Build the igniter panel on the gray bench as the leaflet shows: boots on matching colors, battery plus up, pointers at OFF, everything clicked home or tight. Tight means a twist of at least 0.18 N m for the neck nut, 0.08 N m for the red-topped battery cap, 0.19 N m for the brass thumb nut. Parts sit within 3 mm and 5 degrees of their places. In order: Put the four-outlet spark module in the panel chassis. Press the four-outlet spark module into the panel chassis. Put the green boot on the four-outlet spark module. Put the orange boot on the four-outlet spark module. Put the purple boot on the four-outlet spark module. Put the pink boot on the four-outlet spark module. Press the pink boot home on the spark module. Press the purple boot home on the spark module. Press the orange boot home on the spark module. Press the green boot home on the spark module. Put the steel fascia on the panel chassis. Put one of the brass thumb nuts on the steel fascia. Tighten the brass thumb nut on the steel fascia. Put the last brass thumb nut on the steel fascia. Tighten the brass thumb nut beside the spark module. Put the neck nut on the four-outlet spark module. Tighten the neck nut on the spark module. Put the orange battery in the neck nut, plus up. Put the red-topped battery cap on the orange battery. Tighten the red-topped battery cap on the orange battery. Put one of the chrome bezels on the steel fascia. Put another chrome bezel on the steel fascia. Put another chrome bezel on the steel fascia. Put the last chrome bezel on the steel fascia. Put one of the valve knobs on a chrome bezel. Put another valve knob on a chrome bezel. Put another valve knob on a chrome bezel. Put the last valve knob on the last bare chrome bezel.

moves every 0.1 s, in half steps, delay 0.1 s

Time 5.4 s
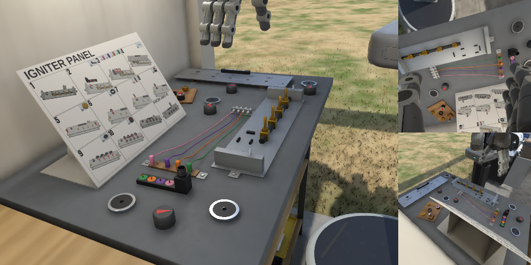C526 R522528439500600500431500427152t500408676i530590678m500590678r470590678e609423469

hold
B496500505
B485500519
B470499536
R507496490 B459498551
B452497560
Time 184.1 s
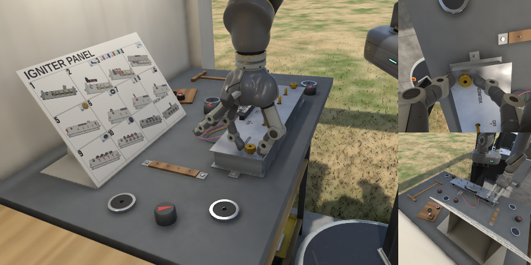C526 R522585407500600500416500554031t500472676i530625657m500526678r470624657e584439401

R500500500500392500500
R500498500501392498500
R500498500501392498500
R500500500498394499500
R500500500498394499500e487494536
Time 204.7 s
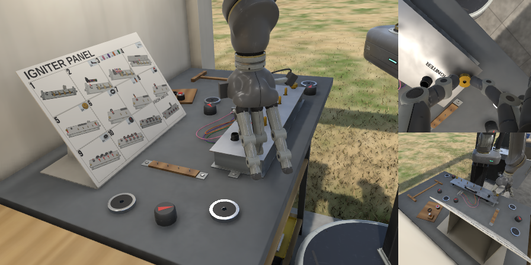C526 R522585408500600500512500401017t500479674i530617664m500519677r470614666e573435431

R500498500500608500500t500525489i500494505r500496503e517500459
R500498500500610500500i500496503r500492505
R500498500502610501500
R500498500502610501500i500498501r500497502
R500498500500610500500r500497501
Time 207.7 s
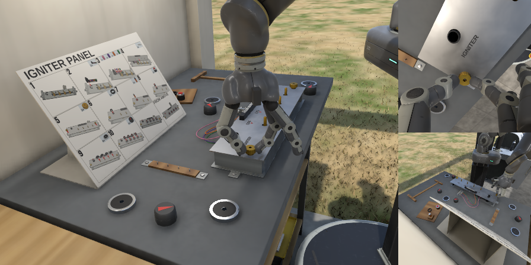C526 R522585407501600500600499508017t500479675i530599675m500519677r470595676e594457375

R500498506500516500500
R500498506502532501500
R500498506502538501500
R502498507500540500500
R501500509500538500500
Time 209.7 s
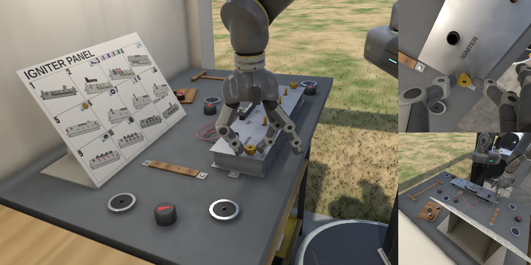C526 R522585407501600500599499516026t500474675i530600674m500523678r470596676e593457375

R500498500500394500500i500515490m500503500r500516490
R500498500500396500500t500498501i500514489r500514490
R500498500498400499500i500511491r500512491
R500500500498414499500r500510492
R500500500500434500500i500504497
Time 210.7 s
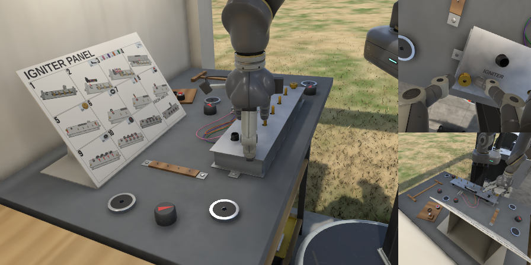C526 R522585407500600500518500598032t500471676i530625657m500526678r470624657e587443393

Rt500511500m500489501
R501500502t500507498i500499501m500490497r500498502
R501502502500502500500t500503500i500500499m500497500r500501500
R500500500500506500500t500506498i500499500m500491497r500499501
R500500500500508500500t500517494i500497502m500476491r500495504
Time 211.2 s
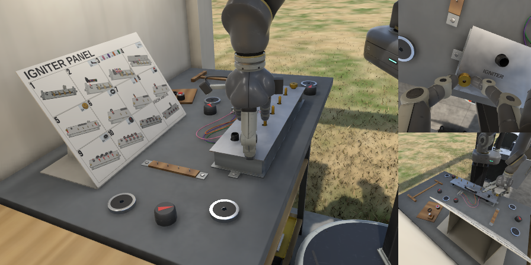C526 R522585408500600500520500598021t500477676i530623659m500521678r470625657e587443393

R500500500500514500500t500526488i500496503m500462480r500492507
R500500500500536500500t500528486i500495504m500459477r500492506
R500500500500552500500t500528487i500495504r500494505
R500498500500550500500t500527487i500496503m500460478r500494504
R499498502500542500500i500497502r500492505
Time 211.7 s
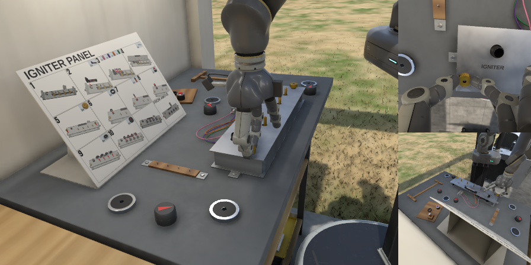C526 R522586407501600500548500588016t500479675i530611668m500519677r470613667e588445389

R499498502500538500500
R499498502500534500500i500498501r500493504
R499498502499522502500i500498501r500493504
R500500500500488500500i500497502r500494503
Ri500496502r500495503
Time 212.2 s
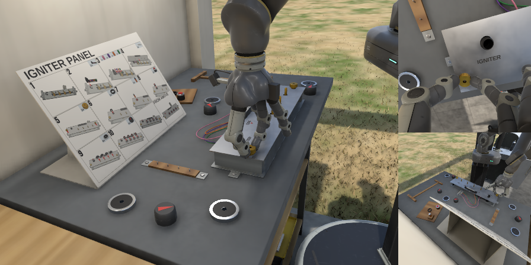C526 R522585407500600500567500574017t500479675i530607671m500519678r470602673e590448385

hold
Rr500496501
Ri500496502r500499500
R501498502500512500500i500496502r500499500
R501498502499530502500i500495502r500498501
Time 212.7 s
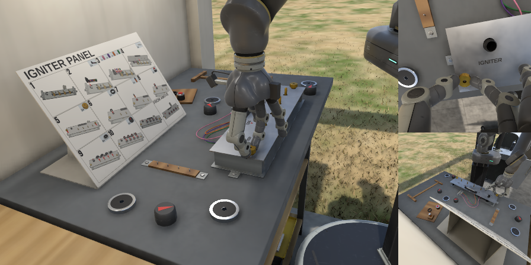C526 R522585407501600500563499577016t500479675i530602673m500519678r470597675e589447386

R503498503499532502500
R503498503500518500500i500496501
R501498502500508500500i500496501
hold
hold
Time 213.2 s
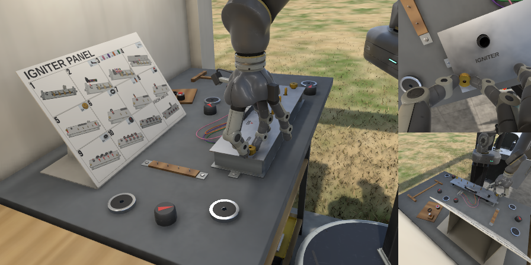C526 R522585407500600500575500567017t500479675i530595676m500519678r470595676e590449384

Rt500514495i500501500m500478491
Rt500501500m500499500
Rt500499500m500501500
Rt500498500m500503500
Rt500497499m500503499
Rt500496499i500508496m500505499r500508496
Rt500495499i500518490m500505500r500517491
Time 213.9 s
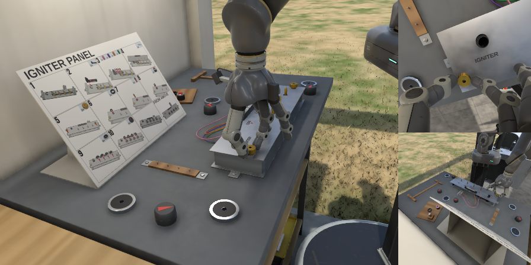C526 R522585408500600500575500566024t500475676i530596676m500522678r470595676e590449384

Rt500496500i500520488r500517490
Rt500499501i500518488r500516489
R500496500i500513490r500513490
R500488500i500509493r500511491
R500478500r500508494
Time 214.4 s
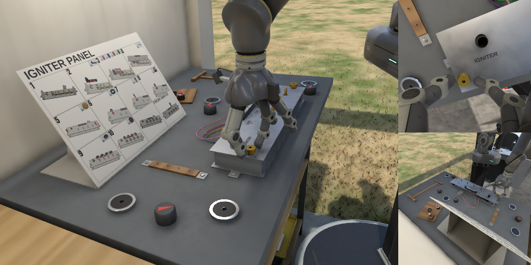C526 R522585408500600500576500565032t500471676i530619661m500526678r470617663e591448384

R500478500
Ri500501499
hold
hold
Rt500497501m500503501
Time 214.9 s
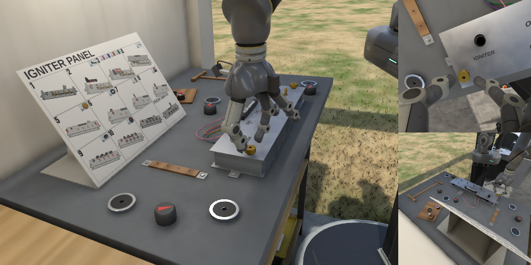C526 R522581408500600500576500565032t500471676i530624657m500526678r470625657e593446385

Rt500481505m500518505
Rt500458505m500541505
Rt500444500m500553500
Rt500455496m500547495
Rt500473495
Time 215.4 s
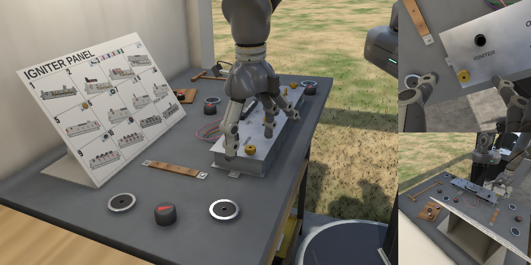C526 R522581408500600500576500565119t500429682i530625657m500571683r470625657e592446385

Rt500485495
hold
Rt500494498
R501490504t500505499m500491500
R498474512500498500500t500511500m500488500
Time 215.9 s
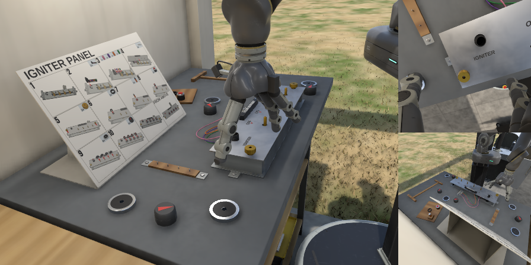C526 R522581408500600500576500565152t500408676i530625657m500590678r470625657e592446385

R493472531500496500500m500489500
R486484559500492500500t500509499m500489499
R479494583500488500500t500507499m500489500
R473498603500486500500t500507500m500489500
R473500615501486498500t500507500m500488500
